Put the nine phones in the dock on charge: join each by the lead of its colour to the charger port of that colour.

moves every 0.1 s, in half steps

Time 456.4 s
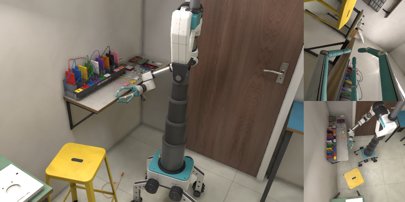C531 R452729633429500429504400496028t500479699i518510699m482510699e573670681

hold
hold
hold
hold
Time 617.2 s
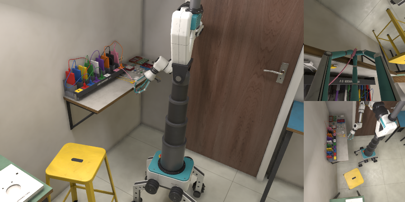C531 R479739676441581497468473409003t500489699i504505698m496505698e582629721

R500498498e551528467
Re551530465
Re551532461
Re551532457
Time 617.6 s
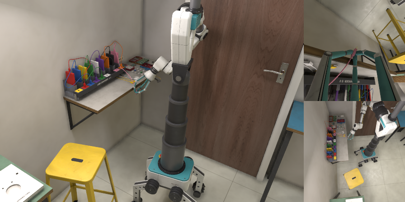C531 R479739676441580497468472409003t500489699i504505698m496505698e590635715

Re551534453
Re551536449
Re549538445
Re547538439
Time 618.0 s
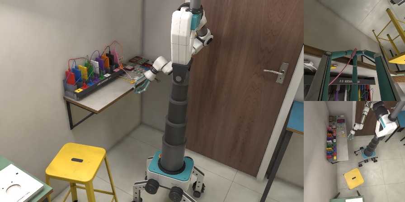C531 R479739676441580497468472409003t500489699i504505698m496505698e598641706

R502498500t500519493i482485490e541532445
Re527520463
hold
hold
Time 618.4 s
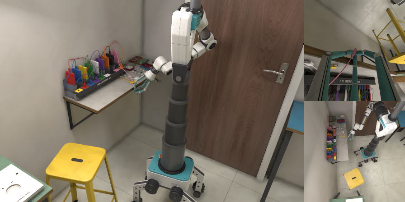C531 R479739676441580497468473409003t500489699i504505698m496505698e603645699

hold
hold
Re508506488
Re519518466
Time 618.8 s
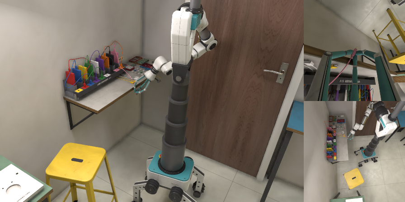C531 R479739677440580497468473409003t500489699i504505698m496505698e603646698

Re527530447
Re530534435
Re528538427
Re522534432
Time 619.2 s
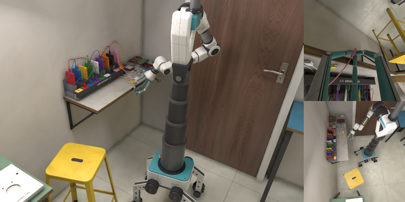C531 R479739676440580497468472409003t500489699i504505698m496505698e607652688

hold
hold
hold
hold
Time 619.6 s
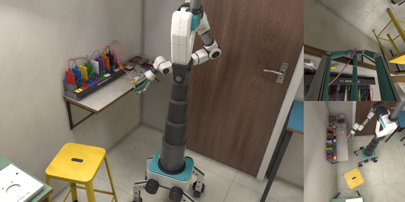C531 R479739676440580497468473409003t500489699i504505698m496505698e609655682

R510484492
R520468486t500521492i479483488m520484489
R522440485502502500500m521484488
R514416488502502502500e530470509
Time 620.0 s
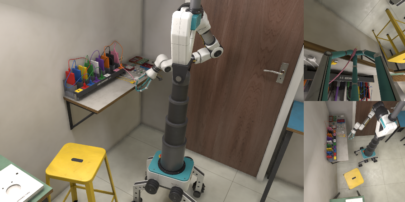C531 R482733675440580498467473409003t500489699i504505698m496505698e612652682

R502396500498498508500e527452533
R488390514494492514500e521436560
R471398533496490518500e506438570
R451410549504494518500e491458560
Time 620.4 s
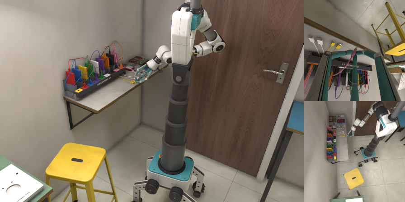C531 R480717677436576494472469409003t500489699i504505698m496505697e615644689

R435428562514504516500e473498529
R424442568526512513500e458536499
R420456570536522505500e439576467
R416460568542530501500
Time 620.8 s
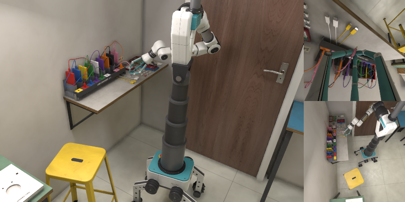C531 R469706689430571506469478407003t500489699i504505698m496505697e609648691

R412464570540532499500
R408470570536528501500
R406478572528520503500
R406488570522514505500
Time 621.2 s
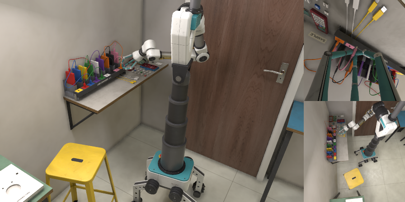C531 R452701705434567534454499411003t500489699i504505698m496505697e591662685

R412498566518510504500
R421510558514506504500
R443524541
R467532521504502502500
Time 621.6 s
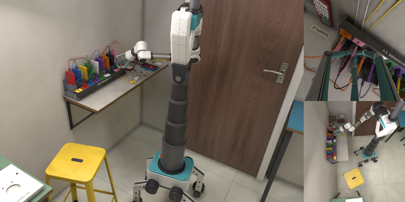C531 R439703715434563541451504413003t500489699i504505698m496505697e577666685

R488526506t500522491i478485488m521485489
R498514500
hold
hold
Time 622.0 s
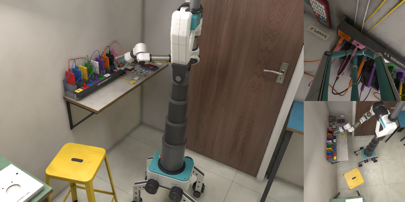C531 R438706716434563541450504413003t500490699i504505698m496505698e576667684

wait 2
R502504498
R500510498
R500512498
R500510498
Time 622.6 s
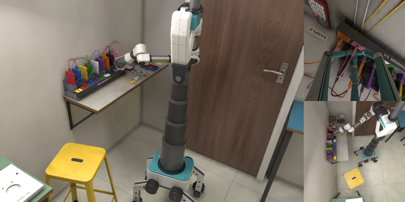C531 R438708716434563541450504413003t500490699i504505698m496505698e576668683

R500506498
R502506496
R504504496
R506502494
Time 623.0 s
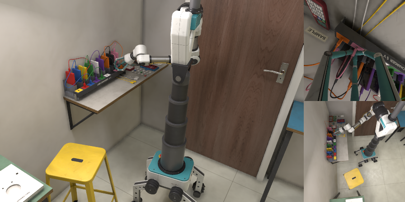C531 R438709716434562541450504413003t500490699i504506698m496505698e576668683

R504502496
R500502498
R500506498
R500508498
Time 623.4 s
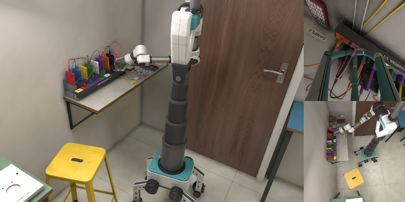C531 R438709716434562541450504413003t500490699i504506698m496505698e576668683

hold
hold
hold
R502508498t500531486i467478479m533478479
R502512498t500535483i462475474m539475474
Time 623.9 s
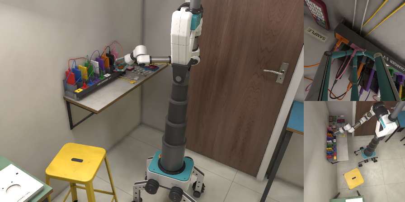C531 R438710716433562541450504413003t500490699i503506698m496505698e576668682

R502516498t500536482i462474473m539475473
R502518498
R502520498t500535483
R502520496
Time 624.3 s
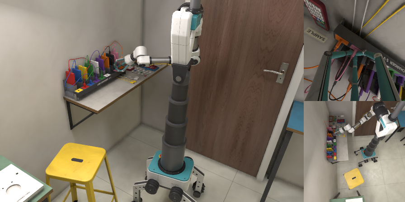C531 R438711716433562542450505413002t500491698i502506697m496505697e576668682

R502522496
R502524496
R502528498
R502530498
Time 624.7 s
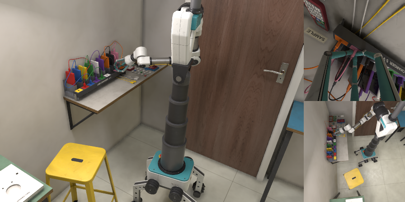C531 R438711716433561542450505413002t500491698i502506697m495505697e576669681

hold
Ri464474475m540475474
hold
hold
R500516498
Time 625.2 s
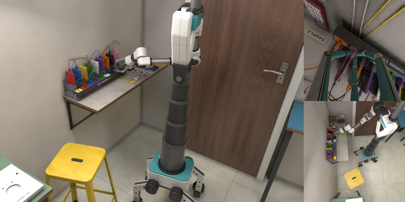C531 R438712716433561542450505413003t500491698i501506696m494505697e577669681

R500506498t500527488i473480483m532480482
R498496498t500509497i490493496m511493496
R500490496t500499500i500501500m499500500
R500490498t500499500i500501500m499500500
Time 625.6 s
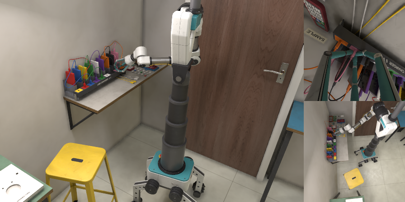C531 R438712716434562541450505413005t500489698i502507697m494506698e577668682

Rt500499500i501500499m499500500
Rt500499499i501500499m499500499
Rt500497499i502501499m497501499
hold
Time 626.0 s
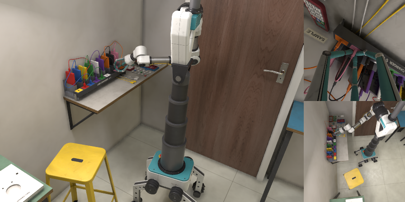C531 R438711716434563541450504413010t500487698i504508697m492508697e576668682

R500496496t500499500m497500500
Rt500500501i503501501m498500501
Rt500499501i506500502m497500501
Rt500498501i507500502m497501501
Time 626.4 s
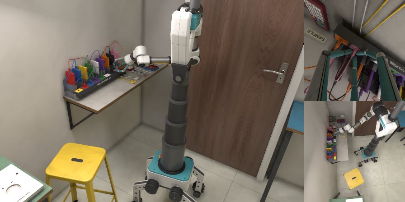C531 R438711716434563541450504413015t500485698i508509697m488508698e576668682

R500496496t500498501i506500502m497501501
Ri505500502
Ri506500502m499500501
hold
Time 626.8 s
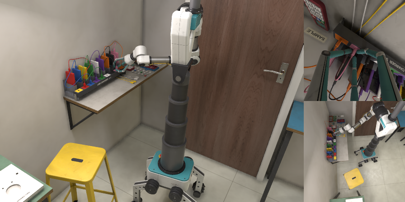C531 R438710716434562541450504413019t500483699i511508699m485509699e576668682

Ri506501501
hold
R508492492i507501501
R520478484i508502502
R538464481498500494500t500501500i502500501m501499500
R555452479492498484500t500509497i488493496m511493496
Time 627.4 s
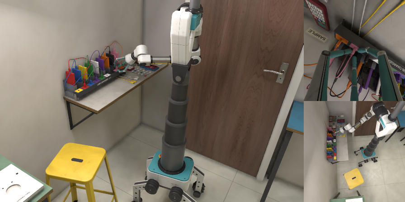C531 R441708714434563541450504413023t500483699i517509700m485508699e578667683

R570452486483496466500t500520492i471484487m526485488e514458564
R580460490471494447500t500500501i500500501m500500501e490444590
R584480498466490433500t500495503i504503503m497503503e468434601
R584506508462482425500t500497502i502502502m498502502e452432599
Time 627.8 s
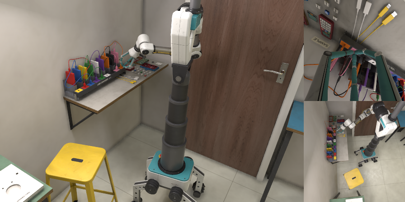C531 R452703712447579532453504412003t500491697i507503697m494503697e578660695

R578532520464476423500t500499501i503502501m497502501e442440583
R567556530466472429500
R553562533471474439500
R539558527477478453500i501501501
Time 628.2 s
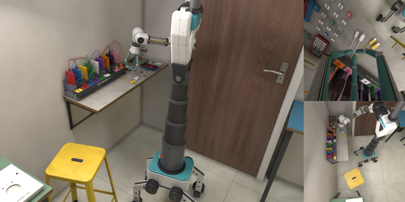C531 R468713715486599507468503405012t500488700i511506699m490506699e569651707

R526540519485484470500
R514520508492492484500
hold
hold
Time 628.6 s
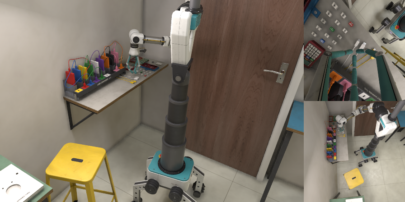C531 R472718717500600500475500403013t500488700i511507700m489506699e564650709

R502498496
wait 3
R502498498
R502500500
hold
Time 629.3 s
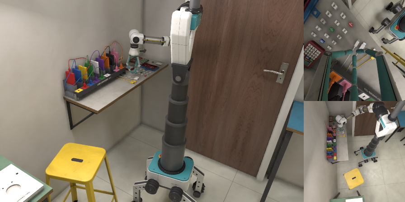C531 R473718717500600500475500403013t500488700i511507700m489506699e564650709

hold
hold
R500516498500496500500
R502534500500494500500
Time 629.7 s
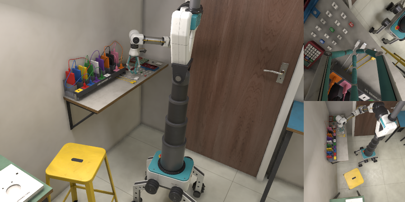C531 R473720717500600500476500403013t500488700i511507700m489506699e564650709

R502542500500492500500
R502540500
R502534498
R502528498
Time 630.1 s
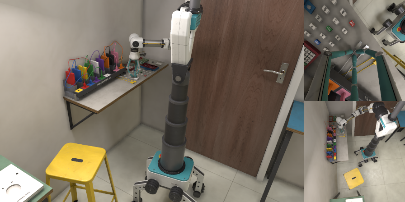C531 R473727718500600500479500402011t500488700i509506699m489506699e564651707

R502518498
hold
Rt500499500
Rt500502500i499498500m501499500
Rt500504500i497497500m503498500
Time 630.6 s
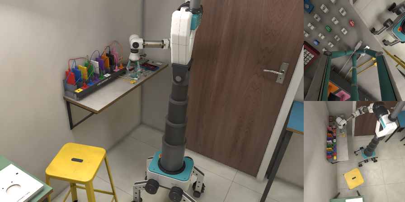C531 R473728718500600500479500402012t500488699i511507699m490506699e564651707

hold
Rt500504500i497498500m503498500
Rt500504500i497498500m503498500
Rt500504500i497498500
Rt500505500i496498500m504498500
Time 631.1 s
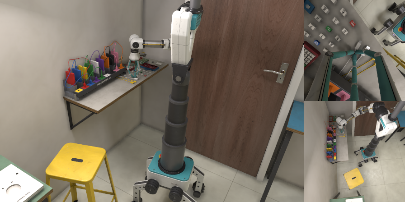C531 R473728718500600500479500402005t500491700i507505699m493504699e564651707

Rt500505500i496497500m504497500
Rt500506500i496497500m504497500
Rt500507500i496496500m505497500
Rt500508499i495496499m506496499
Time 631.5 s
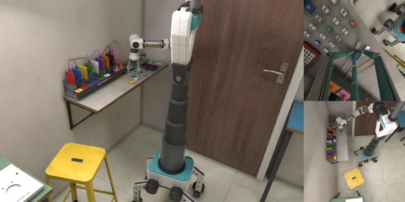C531 R473728718500600501479501402002t500492701i506505700m494504700e564651707

Rt500503499i494495499m507496499
Rt500507498i495496498m505496498
Rt500511496i490493495m509494495
R502508494
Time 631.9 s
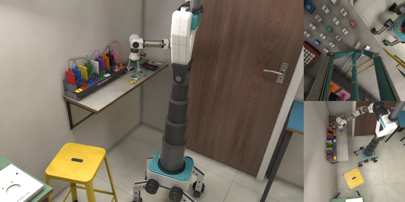C531 R473728718500600501479501402000t500492701i505504701m496503701e564651707

R506498490
R512488486
R516478486
R516470488
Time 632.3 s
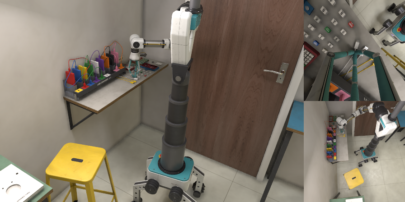C531 R474727717500600500479500402000t500493701i505504700m496504700e565651708

hold
R506486494
hold
hold
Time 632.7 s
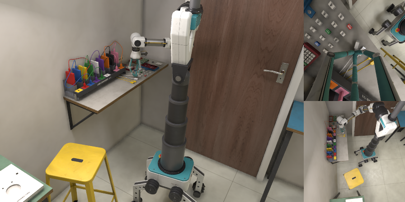C531 R475724716500600500479500402000t500493701i505504700m496504700e567650708

hold
R508480490500504500500
R516460482500508500500
R527440475502512500500e524492505
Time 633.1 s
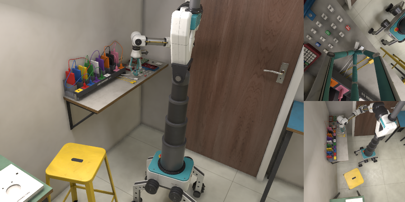C531 R476722715500600500477500403000t500493701i505504700m496504700e568649709

R533428469500514500500
R533420465500516498500e526482513
R529418465500520498500e523460531
R521416462500522498500e515440546
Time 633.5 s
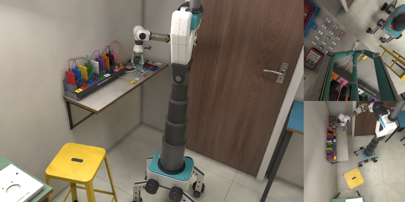C531 R481709710500600500468500405000t500493701i505504700m496504700e572646711

R515414462500524500500e507426556
R505412460500528500500e495424556
R497410460498532500500e481428550
R485410460498534500500e467434543
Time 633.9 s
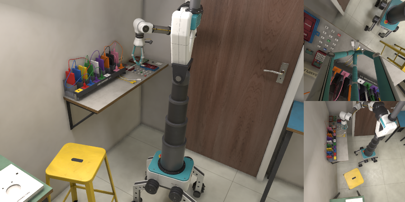C531 R482693703500600501451501413000t500493701i505504700m496504700e572635720

R477410459498536498500e457442537
R473412459498538498500e449448531
R469412459500538500500e445450527
R465416457500540500500e443452525
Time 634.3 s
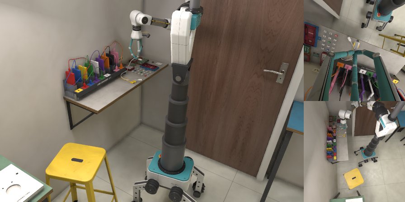C531 R477679697500600501434501425000t500493701i505504700m496504700e563626725

R461418455500540500500e434456518
R457424451498542500500e430458514
R453430445498544500500e424460508
R451438441500546500500e422460504
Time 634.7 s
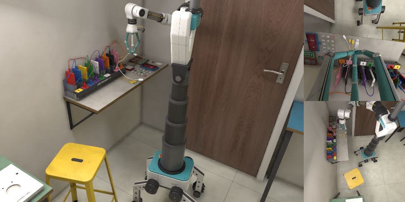C531 R470666689501600500417501444000t500493701i505504700m496505700e550620727

R447444437500546500500e418460500
R444452433500546500500e416460496
R440460431498546500500e416458492
R440466429498546502500e418454488
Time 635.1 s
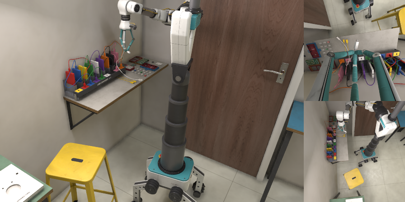C531 R460659678501600500405501468000t500493701i505504700m496505700e534613726

R442470429500546502500e418450484
R449474437500540502500e434454486
R459478449500532500500e448458489
R475486467500520500500e470472493
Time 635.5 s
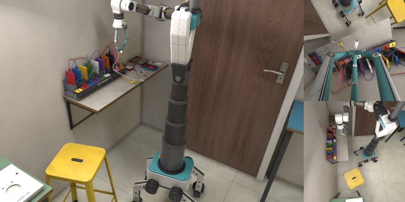C531 R452655669501600500401501488000t500493701i505504700m497505700e521606724

Re490484500
hold
hold
R502496498
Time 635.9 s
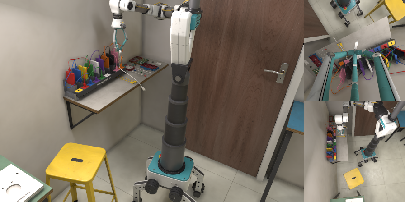C531 R450655668501600500400501493000t500493701i505504700m497505700e518604723

hold
hold
hold
hold
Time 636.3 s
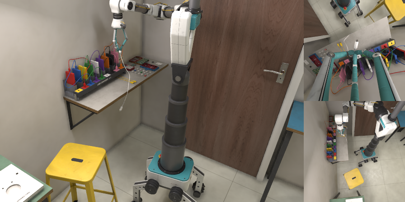C531 R450654668501600500400501492000t500494701i505504700m497505700e518603723

hold
hold
hold
hold
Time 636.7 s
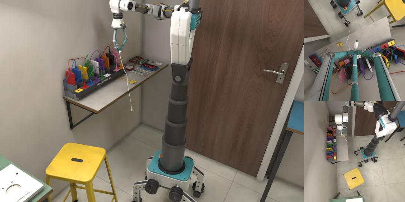C531 R450654668501600500400501492000t500494701i505504700m497505700e518603723

hold
hold
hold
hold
